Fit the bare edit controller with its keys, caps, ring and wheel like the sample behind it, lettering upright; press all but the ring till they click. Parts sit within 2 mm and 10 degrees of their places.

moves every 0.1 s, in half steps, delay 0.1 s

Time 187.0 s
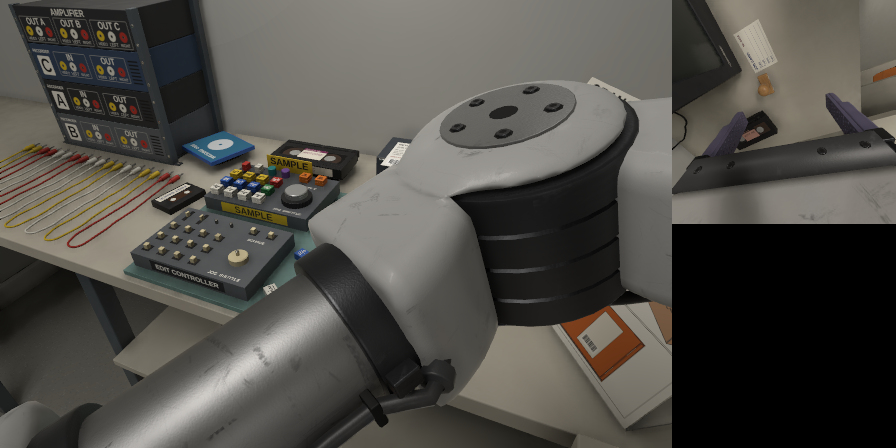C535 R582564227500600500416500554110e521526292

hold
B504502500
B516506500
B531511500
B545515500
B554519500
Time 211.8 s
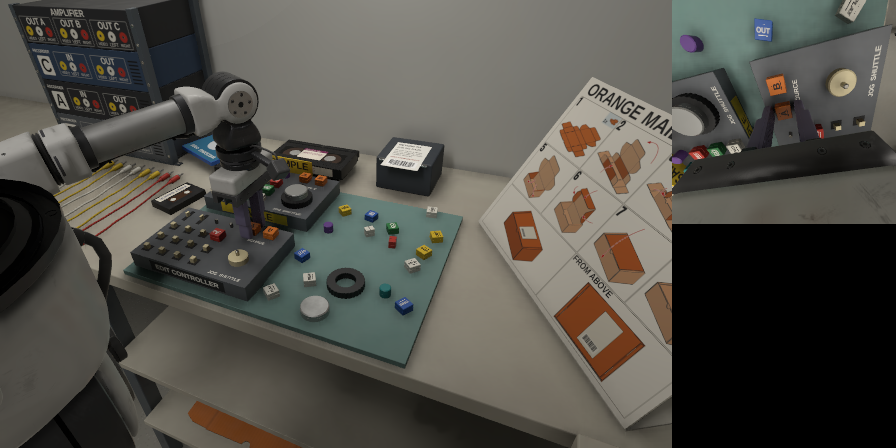C535 R463610406500600500457500410029e395557346

hold
hold
hold
R500498500
R502480500
R508462505500502500504
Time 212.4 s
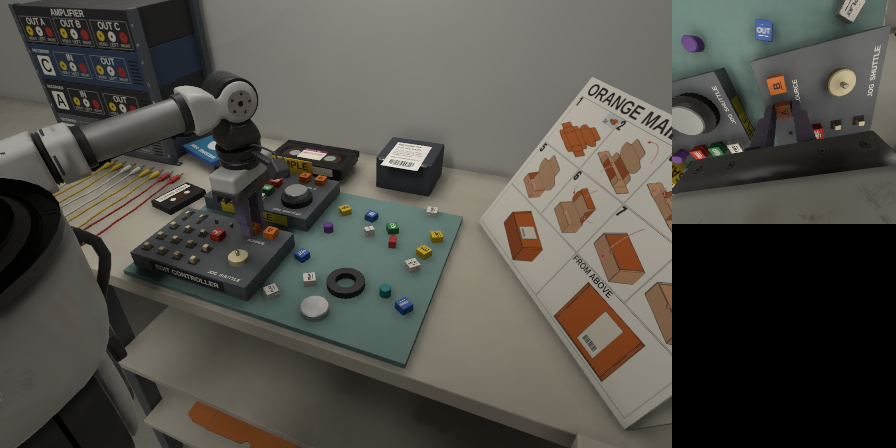C535 R463609406500600500457500410024e395556346

R538464523500514500500
R573480544500528500500
R598496558500542500500
R603504563502550500500e597498564
R603510561502556500500e604504559
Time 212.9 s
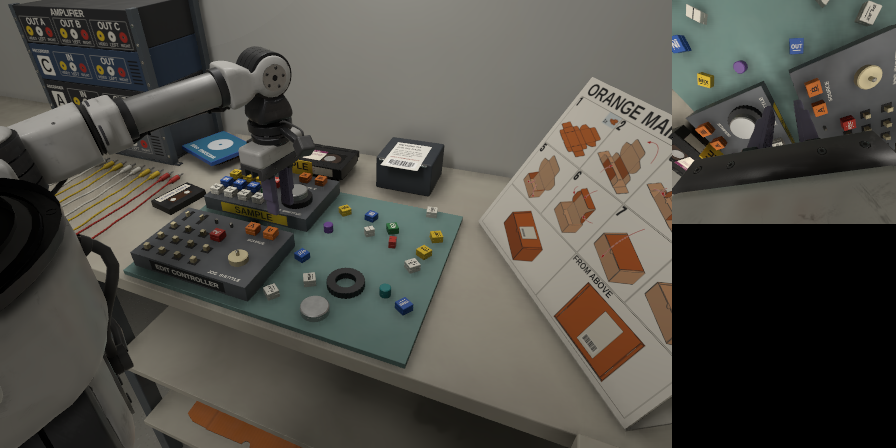C535 R480604417500600500435500424028e411552358

R601516561500556500500
R594524558500552500500
R582534549500546500500
R557536535502534500500
R534532521502520498500
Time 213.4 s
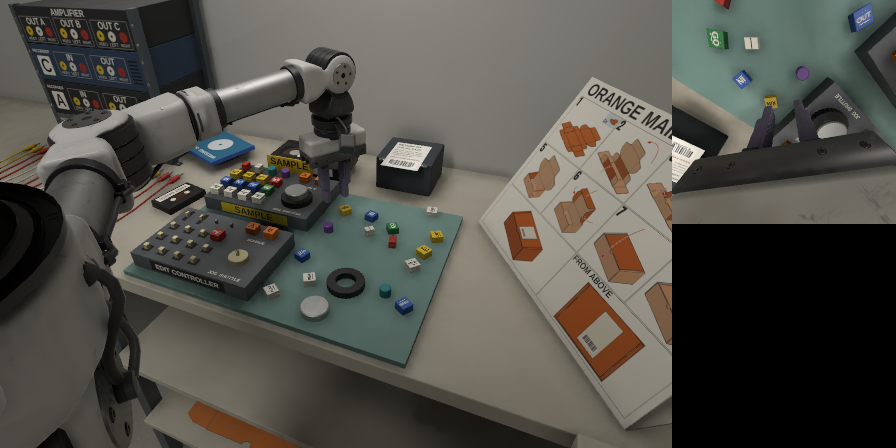C535 R502610429500600499410499456028e435554368

R513522509502510498500
R506512504
R500506500
hold
hold
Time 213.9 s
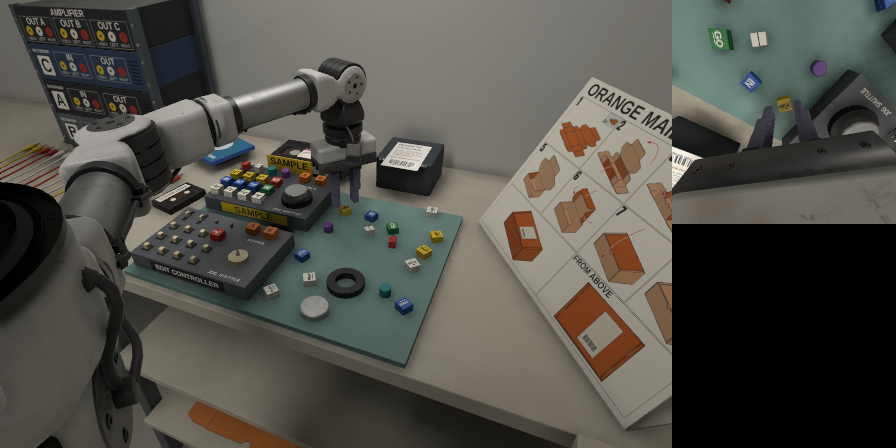C535 R504613431500600500408500460028e437555369

hold
hold
R500510502
R500522502
R500526500
R500522500
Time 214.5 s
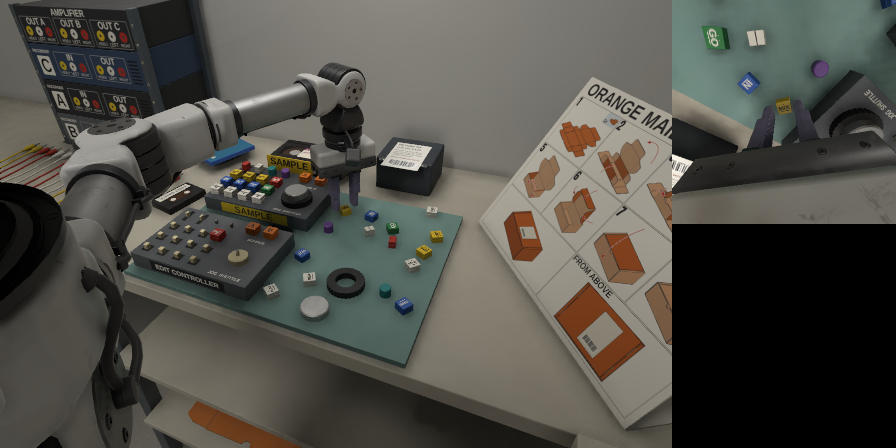C535 R503616431500600500408500460028e437557369

R500514500
R500510500500498500472
hold
R498502500
hold
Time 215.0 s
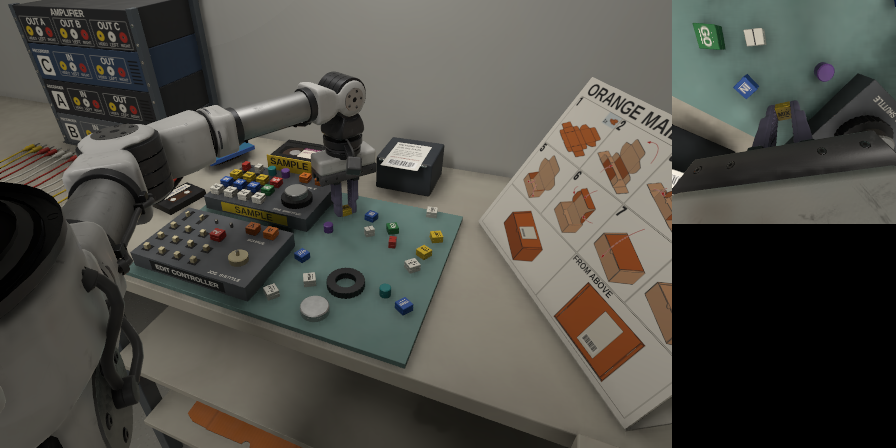C535 R503618431500600500409501460019e437558368

hold
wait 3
R500480500
R496458498500498500500
R477434492500478500500
R453424486500454500500
